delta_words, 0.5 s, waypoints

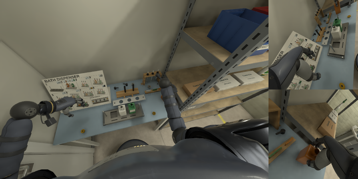R 282 639 414, 0 100 0, 92 0 40, 45, tips 15 16 124, 24 77 125, 6 77 125, -10 40 61, -21 40 56. L -351 524 214, 0 100 0, -52 0 -85, 62, tips 15 -8 125, 24 -85 125, 6 -85 125, -10 -40 66, -21 -39 60. Base. Camera 739, 0 82 57, 100 0 0

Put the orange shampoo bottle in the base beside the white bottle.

R up 24 ccw 6 close 15t502527494i498485497m500485496r500501496l500501496 L right 0 close 1t500500500i500499500m500500500r500500499l500500500
